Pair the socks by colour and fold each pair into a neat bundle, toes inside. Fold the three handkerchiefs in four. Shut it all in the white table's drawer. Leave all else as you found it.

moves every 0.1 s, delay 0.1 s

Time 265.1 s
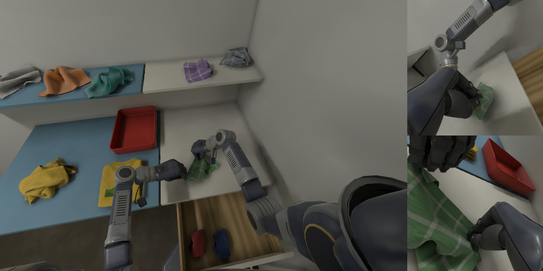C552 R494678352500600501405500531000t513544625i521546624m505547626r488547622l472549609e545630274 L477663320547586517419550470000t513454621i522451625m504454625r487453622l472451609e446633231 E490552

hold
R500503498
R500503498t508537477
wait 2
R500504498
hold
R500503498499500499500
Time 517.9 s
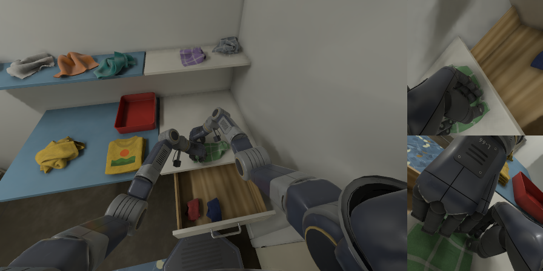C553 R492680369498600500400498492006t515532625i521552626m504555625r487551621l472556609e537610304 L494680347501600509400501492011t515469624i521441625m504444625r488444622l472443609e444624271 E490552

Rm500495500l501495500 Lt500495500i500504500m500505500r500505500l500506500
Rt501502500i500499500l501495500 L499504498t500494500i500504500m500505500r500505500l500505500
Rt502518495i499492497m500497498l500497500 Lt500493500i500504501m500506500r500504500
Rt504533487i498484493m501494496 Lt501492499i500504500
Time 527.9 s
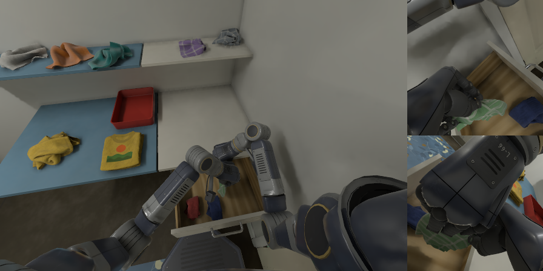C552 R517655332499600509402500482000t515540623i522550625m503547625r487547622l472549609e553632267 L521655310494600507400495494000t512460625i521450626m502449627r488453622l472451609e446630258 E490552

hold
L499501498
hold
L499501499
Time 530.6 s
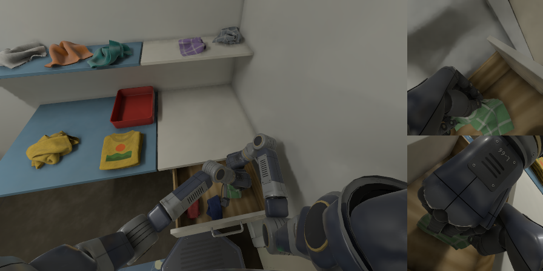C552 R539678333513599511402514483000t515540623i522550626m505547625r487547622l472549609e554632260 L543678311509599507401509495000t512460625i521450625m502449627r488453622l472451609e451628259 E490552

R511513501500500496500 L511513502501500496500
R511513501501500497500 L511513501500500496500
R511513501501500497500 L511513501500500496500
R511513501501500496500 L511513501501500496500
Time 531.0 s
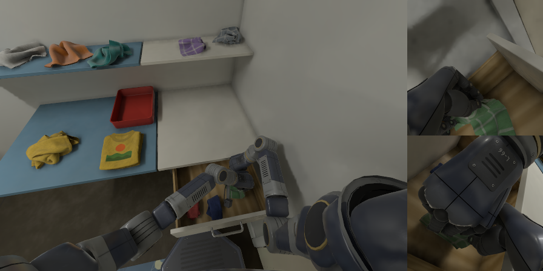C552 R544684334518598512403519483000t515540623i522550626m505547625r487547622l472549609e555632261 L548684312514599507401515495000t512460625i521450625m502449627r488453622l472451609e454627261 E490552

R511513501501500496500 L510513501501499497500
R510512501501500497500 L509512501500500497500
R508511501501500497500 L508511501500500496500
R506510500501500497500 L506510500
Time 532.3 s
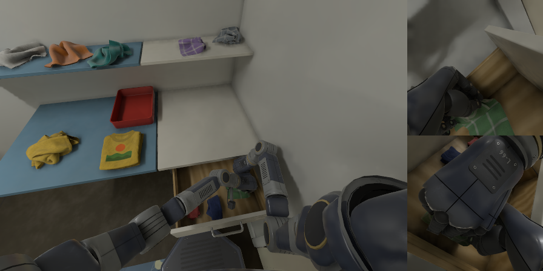C552 R551692335525596513405527484000t515540623i522550626m505547625r487547622l472549609e555632261 L555693314522597508403522495000t512460625i521450625m502449627r488453622l472451609e460625265 E490552

R492501499499500503500 L491501498500501503500
R490502498499501504500 L489502498500501504500
R490503498500501504500 L488503497500501504500
R489503498500501505500 L488503497500501505500
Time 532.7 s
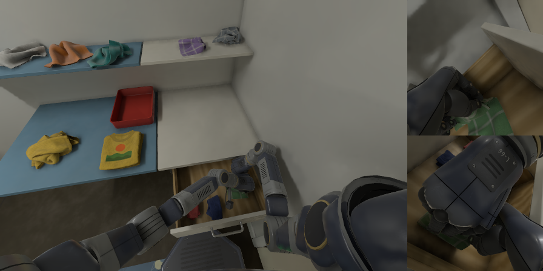C552 R548693335521597512404523484000t515540623i522550626m505547625r487547622l472549609e555632261 L551693313517598508402518495000t512460625i521450625m502449627r488453622l472451609e459625264 E490552

R489504497499501506500 L488504497500501505500
R489505497499501506500 L488505498500501505500
R490506498499501505500 L489507497499501506500
R490508498499501505500 L489507497499501506500
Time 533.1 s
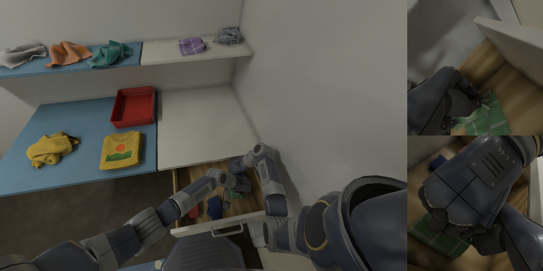C552 R542695334512599511402514485000t515540623i522550626m505547625r487547622l472549609e555632261 L546695313509599507400509497000t512459625i521450625m502449627r488453622l472451609e457626264 E490552

R490508498500501506500 L490508498500501506500
R491508498500501506500 L491508498500501505500
R493508498500501505500 L492508497500501505500
R494508498499501504500 L492508498500501505500
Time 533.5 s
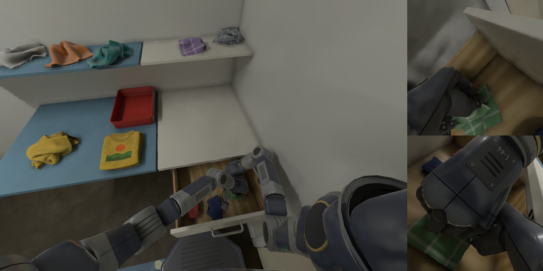C552 R539698333505599510401506487000t515540623i522550626m505547625r487547622l472549609e555632262 L542699312501600507400501499000t512459625i521450625m502449627r488453622l472451609e457625264 E490552

R495507498499501504500 L494507498501501504500
R497505499500501503500 L496505498500501503500
hold
R499501499
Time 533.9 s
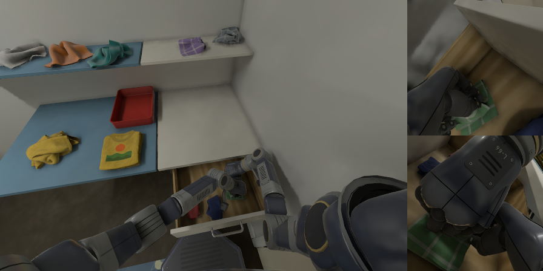C552 R536701333499600509401500488000t515540623i522550626m505547625r487547622l472549609e555632262 L539702311495600507400495500000t512459625i521450625m502449628r488453622l472451609e457625265 E490552

hold
L499500499
R500500499
R501500499 L500500499
R503501499 L502501499501501499500
R504502500500501499500 L503502499
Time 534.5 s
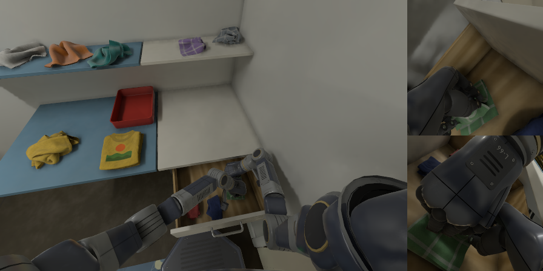C552 R536702333499600509401500488000t515540623i522550626m505547625r487547622l472549609e555632262 L539702311495600506400495500000t512459625i521450625m502449628r488453622l472451609e458625265 E490552

R505502500500502498500 L503502499500501498500
R505502499500502498500 L503502499500501498500
R504503499501501498500 L503503499500502498500
R503504499501501498500 L502504499
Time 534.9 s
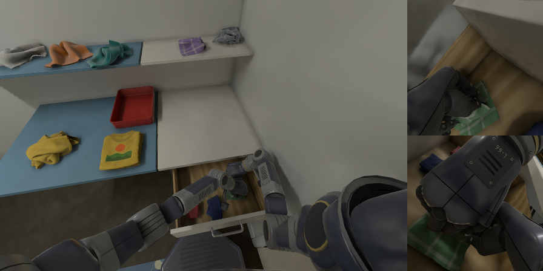C552 R539703333501600508400502490000t515540623i522550626m505547625r487547622l472549609e555632262 L541703311497600507400497502000t512459625i521450625m502449628r488453622l472451609e459624266 E490552

R503505498 L502505498500501499500
R503506498500501499500 L501506498500501498500
R502507499500502499500 L500506498
R500506499 L500505498500501500500
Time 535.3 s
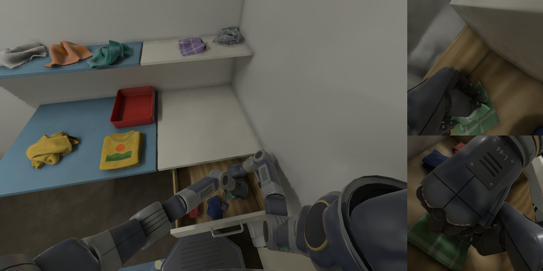C552 R541705333503600509400504492000t515540623i522550626m505547625r487547622l472549609e555632262 L542705311499600507400499504000t512459625i521450625m502449628r488453622l472451609e461623267 E490552

R499505499 L499505499
R499504499500500501500 L498504499
R498504499 L498503498501500501500
L498502498
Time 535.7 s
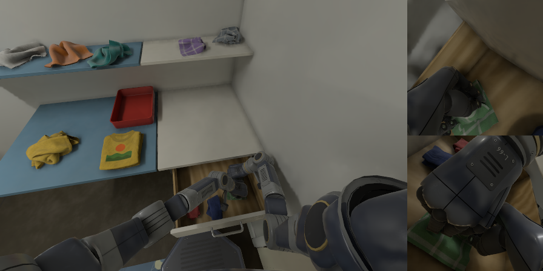C552 R541708333503600509400504493000t515540623i522550626m505547625r487547622l472549609e555632262 L543708311499600507400499505000t512459625i521450625m502449628r488453622l472451609e463622268 E490552

hold
hold
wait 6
R498500499t504534482i496479489m500492495r500502500l500502500 L497499498t508462479i498520490m503513492r500498500l500498500
R497500499t502515493i498494496m500503498r500508500l499507501 L496499498t505482491i499503498m502501497r499492500l499493501
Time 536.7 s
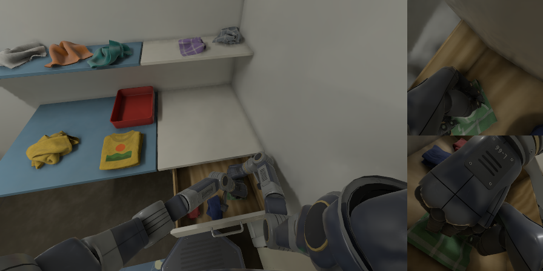C552 R541708333503600509400503493000t515540623i522550626m505547625r487547622l472549609e555632263 L542708311498600507400498505000t512459625i521450625m502449628r488453622l472451609e463622267 E490552

R496500499t500493500i499512500m500515501r499518500l499518501 L495500499t503506499i500488500m501486500r500482500l499482501
R496500499t500485502i499517500m501519501r500518500l500520500 L496500499t503516500i500483500m500486499r500478501l500481500
R496500499t500481502i499517499m501519500r501512500 L496499499t504520501i500482499m500485498r501486500
R496499499t500488502i500511500m501510500r501507500 L496499499t501514501i500489500m500493498l501494499
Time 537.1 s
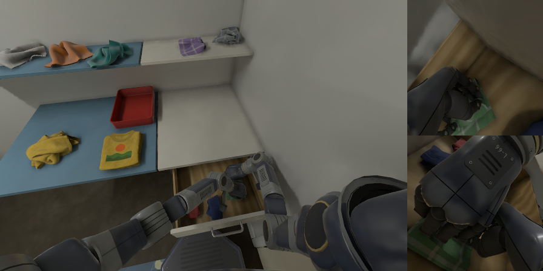C552 R539708333503600509400503493008t515536623i521559625m504559625r487562622l471564610e555632262 L541708311498600507400498505008t514462623i521441625m504438627r487437622l471436610e462623267 E490552

R496499498t500496500i500503500m500503500r500503500 L496500498t500504500i500497500r500500499l501497499
R497500498 L496500498
R497500499m500499500 L495499499l500499500
R496500499 L496499499
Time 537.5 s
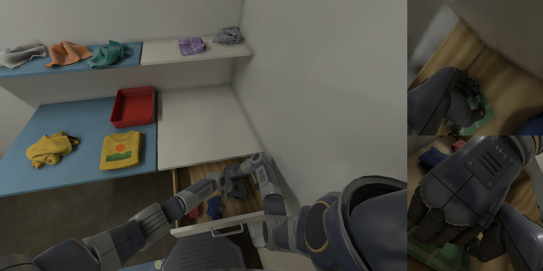C552 R538708333503600509400503493029t515525624i521569625m504569625r487569622l472571609e554632262 L540708311498600507400498505029t515475624i521431625m504431625r488431622l473429609e460624266 E490552

L497500499
hold
hold
hold
R499496499 L499495499
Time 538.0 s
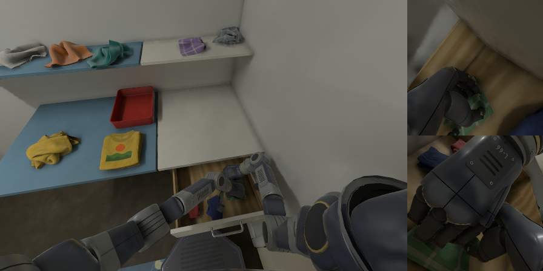C552 R537708333503600509400503493029t515525624i521569625m504568625r487569622l472571609e554632262 L539708311498600507400498505029t515475624i521431625m504431625r488431621l472429609e459624266 E490552

R499491499 L499491498
R498487499 L498487498
R498485499 L496485499
R498483498 L494483498
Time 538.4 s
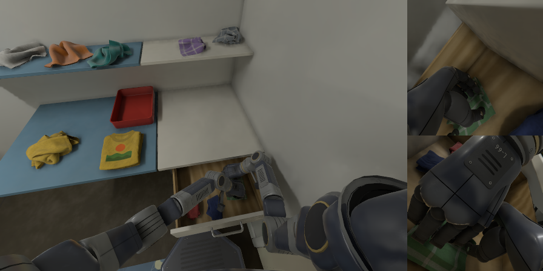C552 R537704333503600509400503493029t515525624i521569625m504568625r487569622l472571609e554632261 L538705311499600507400498505029t515475624i521431625m504431625r488431621l472429609e457625265 E490552

R497482499 L493482498
R496482499 L491482497
R496482498 L490482497
R497482498 L490483497
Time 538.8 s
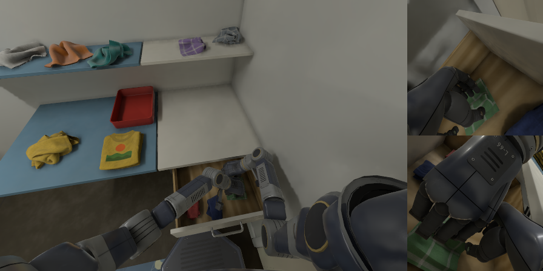C552 R536697332503600509400503493029t515525624i521569625m504568625r487569622l472571609e553633259 L536697310499600507400498505029t515475624i521431625m504431625r488431621l472429609e453627262 E490552

R497483499 L489483498
R497483499 L489483498
R496483499 L489483498
R496484499 L488483499
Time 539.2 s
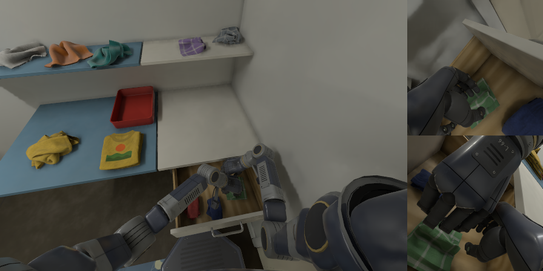C552 R535690332503600509400503493029t515525624i521569625m504568625r487569622l472571609e553633258 L532690310499600507400498505029t515475624i521431625m504431625r488431621l472429609e449629258 E490552

R496484498 L488484498
R496485498 L489486499
R496487498 L489487499
R497490499 L491489499
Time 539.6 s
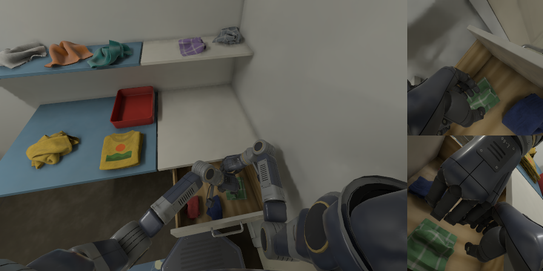C552 R533682332503600509400504493029t515525624i521569625m504568625r487569622l472571609e552633257 L527682309499600507400498505029t515475624i521431625m504431625r488431621l472429609e447630255 E490552

R497492499 L493492499
hold
R499499500
hold
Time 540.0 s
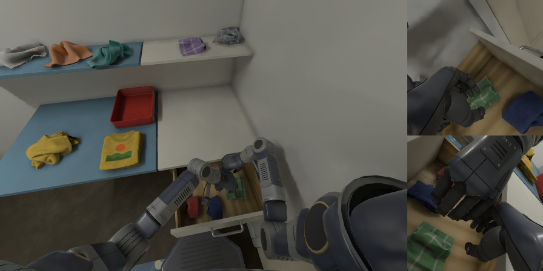C552 R532678332503600509400503493029t515525624i521569625m504568625r487569622l472571609e552633258 L524678309499600507400498505029t515475624i521431625m504431625r488431621l472429609e446631254 E490552

L499500499
Rt500504500i500496500m500496500r500495500l500495500 L500500499t500497500i500504500m500504500r500504500l500504500
R501502499t500505500i500495500r500494500 L503502499t500496500i500505500r500505500l500505500
R503504499i500495500m500495500r500494500l500495500 L508504500i500505500m500505500l500505500
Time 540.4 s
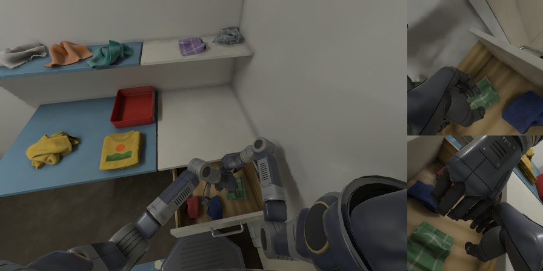C552 R532678332503600509400503493025t515527624i521567625m504567625r487567622l472569609e552633258 L524678309498600507400498505026t515474624i521433625m504433625r488433621l472431609e446630254 E490552

R504506500t500504500i500495500m500495500r500494500l501494500 L512506501t500497500i500505500m500505500r500505500l500505500
R504508501t500504500i500495500m500495500r500494500l501494500 L514508501t500497500i500505500m500505500r500505500l500505500
R505510501500499500500i500495500m500495500r500494500l500494500 L516510500t500497500i500505500m500505500r500505500l500506500
R505511500t500504500i500495500m500495500l500495500 L516511500t500497500i500505500m500505500r500505500l500506500
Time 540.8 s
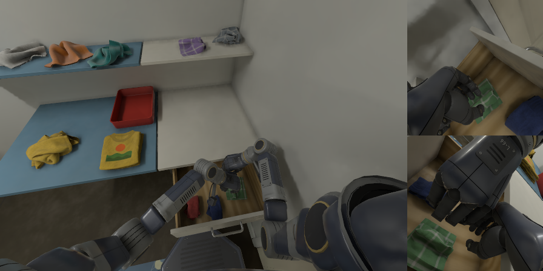C552 R534681332503600509400503493014t515532624i521560626m504560625r487559622l473561609e553633258 L530681310498600507400498505015t515470624i521440625m504439625r488440622l472437609e448629257 E490552

R504512500t500504500i500496500m500496500l500497500 L514512501500499500500t500497500i500504500m500505500r500504500
R504513500t500504500i500497500 L513513501t500496500i500503500
R504513500t500501500m500499500 L511513500t500496500
R504514499t500507497i500495498m500498499 L509514500t500496500
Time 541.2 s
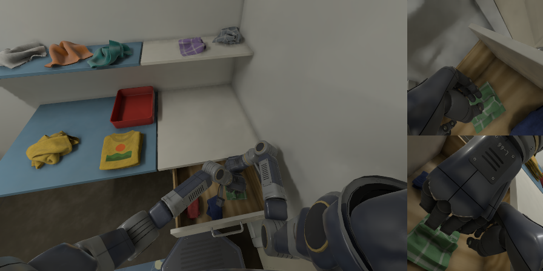C552 R537687333503600509400503492005t515536624i521556626m504556625r487556622l472558609e553633259 L537687311498600507400498504007t515466624i521444626m504444625r488444622l472442609e452627261 E490552

R503514500500499500500t500502500i500499500m500499500 L507514500t500499500i500502500m500501500
R502514500t500506499i500497499 L506514500500499499500t501491497i500505498m500503499
R502515500t501511497i499495498m500497499 L504515500t500498500i500501500m500501500
R502516499t500499501i500502500m500501500 L502516499i500498500m500499500
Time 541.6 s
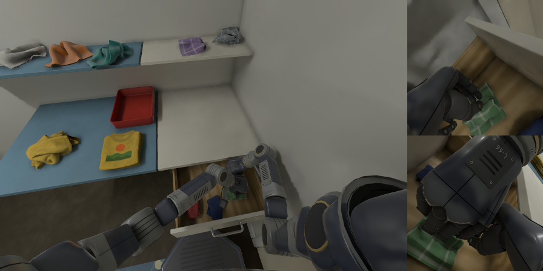C552 R538693333502600508400503491000t515541623i521553625m504555625r487556622l472558609e554632260 L540693311498600506400498503000t516460623i521448625m504446625r488444622l472442609e455626264 E490552

R501516499m500501500 L501516499
R500515499 L501515499
R500512500 L500512499
R500509499 L499509499
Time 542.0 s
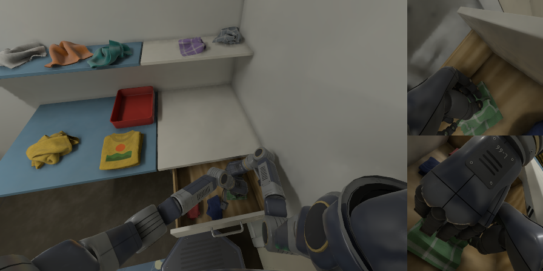C552 R539700333502600508400503491001t515539624i521555625m504555625r487556622l472558609e554632261 L541700311498600507400498503002t515461624i521445625m504445625r488444622l472442609e458625265 E490552

R499506499 L498506499
R498504499 L498504499
R497503499 L498503499
R497504499 L497503499
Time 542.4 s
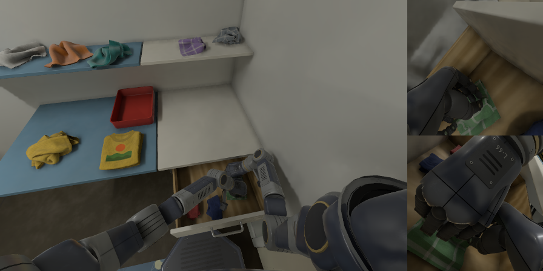C552 R539703333502600509400503491002t515539624i521556625m504555625r487556622l472558609e554632262 L541703311499600507400498503002t515461624i521445625m504445625r488444622l472442609e459625266 E490552

R497504499 L496504498
R497504499 L495505498
R496504499 L495505499
R496505499 L496504499
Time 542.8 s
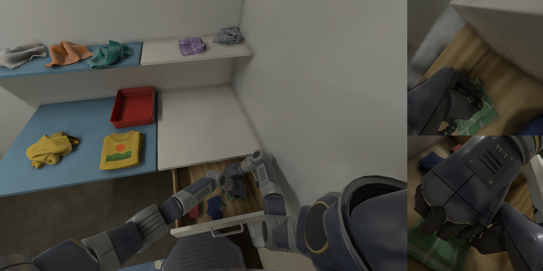C552 R538705333502600509400503491002t515539624i521556625m504555625r487556622l472558609e554632262 L539705311499600507400498503002t515461624i521445625m504445625r488444622l472442609e458625265 E490552

R497505499 L497504499
R498504499 L497505498
R499504499 L499505499
R500504499 L500504499
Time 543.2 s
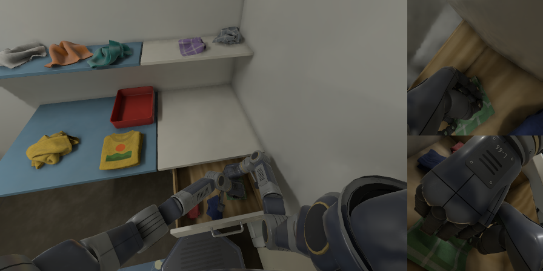C552 R537706333502600509400503491002t515539624i521556625m504555625r487556622l472558609e554632262 L538707311499600507400498503002t515461624i521445625m504445625r488444622l472442609e459625265 E490552

R501504499 L500503499
R501503499 L500502499
L500501499
hold
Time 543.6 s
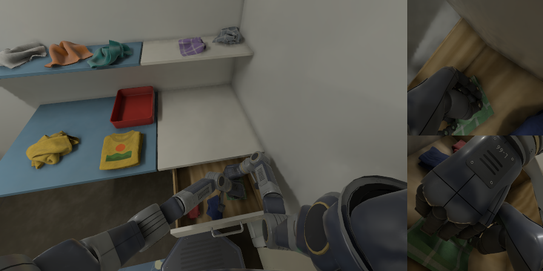C552 R537708333502600509400503491002t515539624i521556625m504555625r487556622l472558609e554632263 L539708311499600507400498503002t515461624i521445625m504445625r488444622l472442609e460624266 E490552

R499500499
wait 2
R499501499 L499500499
R499502500
R500502500 L499500499
R500502499
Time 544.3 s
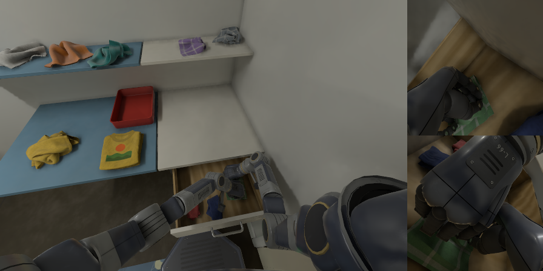C552 R537709333502600509400503491002t515539624i521556625m504555625r487556622l472558609e554632263 L539709311499600507400498503002t515461624i521445625m504445625r488444622l472442609e460624266 E490552

R499502499 L499501499
R499502499
Rt500499500
R500502499
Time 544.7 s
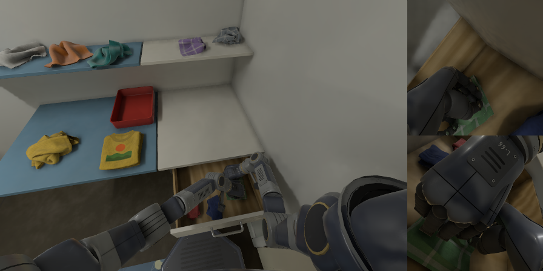C552 R537710333502600509400503491002t515539624i521556625m504555625r487556622l472558609e555632264 L539709311499600507400498503002t515461624i521445625m504445625r488444622l472442609e460624266 E490552

hold
R499502500
hold
hold
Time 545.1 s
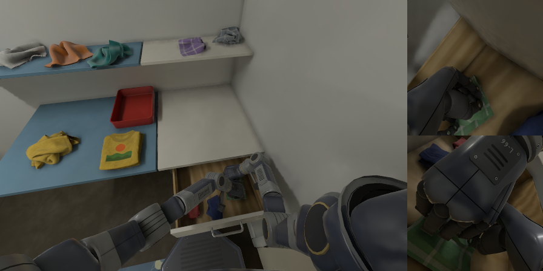C552 R537710333502600509400503491002t515538624i521556625m504555625r487556622l472558609e555632264 L539709311499600507400498503002t515461624i521445625m504445625r488444622l472442609e460624266 E490552

Rt499500500
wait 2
L499501499
L499502499
Rt500499500 L499502499
L499502499
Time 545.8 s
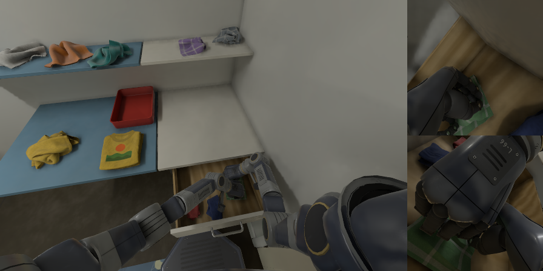C552 R537711333502600509400503491002t515538624i521556625m504555625r487556622l472558609e555632264 L539709311499600507400498503002t515461624i521445625m504445625r488444622l472442609e461624266 E490552

R499500499 L499502498
R497500499
hold
R497500499
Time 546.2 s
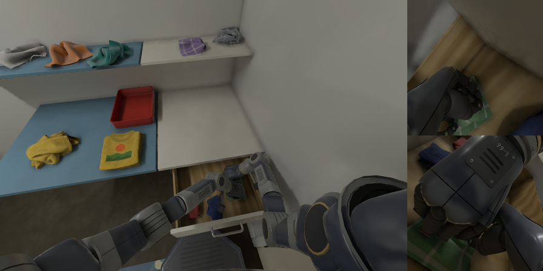C552 R537710333502600509400503491003t515538624i521556625m504555625r487556622l472558609e555632264 L539710311499600507400498503002t515461624i521445625m504445625r488444622l472442609e461624266 E490552

R497500499 L499501499m500500501
R496500498t500501500
hold
R497500499
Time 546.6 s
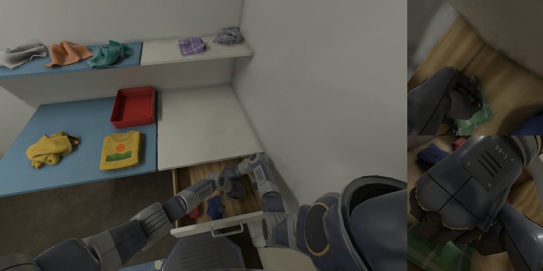C552 R536710333502600509400503491003t515537624i521556625m504555625r487556622l472558609e554632264 L539710311499600507400498503002t515461624i521445625m504445625r488444621l472442609e461623266 E490552

R497500499
R497500499
Lm501498500
hold
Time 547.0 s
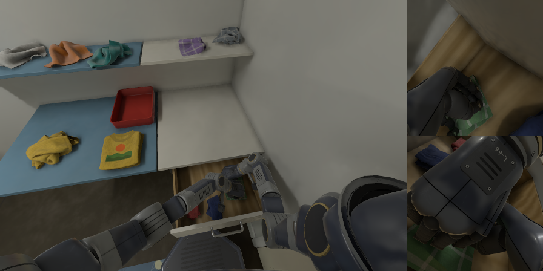C552 R535710333502600509400503491003t515538624i521556625m504555625r487556622l472558609e554632264 L539710311499600507400498503002t515461624i521445625m504445625r488444621l472442609e461623266 E490552

Lm500498501
hold
R499499499 L498499498
R499495499 L498495498
R499490498 L498490499
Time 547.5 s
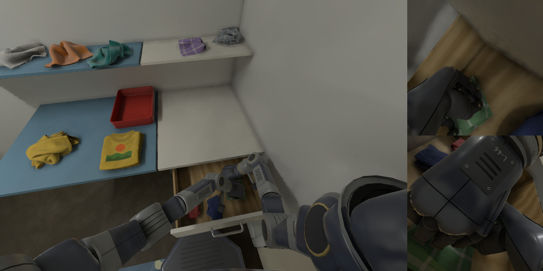C552 R534710333502600509400503491003t515538624i521556625m504555625r487556622l472558609e554632264 L539710311499600507400498503002t515461624i521445625m504444626r488444621l472442609e461624266 E490552

R499485497 L499484499
R499481498 L498480499m500501499
R498479497 L495478498
R497478497 L492478498
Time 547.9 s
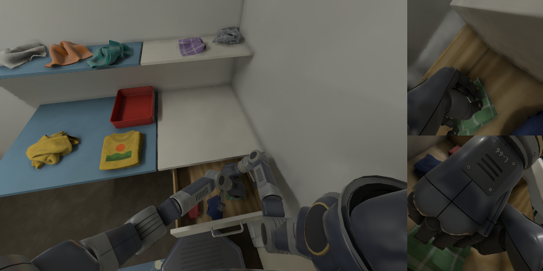C552 R534704332502600509400503491002t515538624i521556625m504555625r487556622l472558609e553632261 L539704311499600507400498503002t515461624i521445625m504444626r488444621l472442609e457625264 E490552

R496477497 L490478498
R496478497 L488478497
R496479497 L487479497
R496479498 L487479497
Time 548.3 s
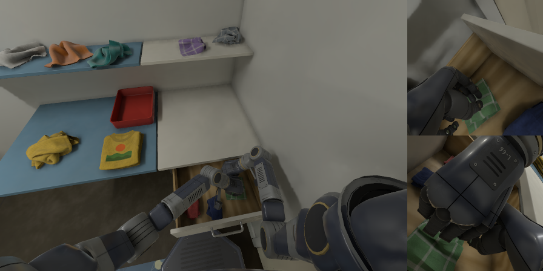C552 R533693331502600509400503491002t515538624i521556625m504555625r487556622l472558609e552633258 L534693310499600507400499503002t515462624i521445625m504445625r488444621l472442609e452628260 E490552

R495480498 L487479498
R495481498 L487480498
R496481498 L486481498
R496481499 L484481499
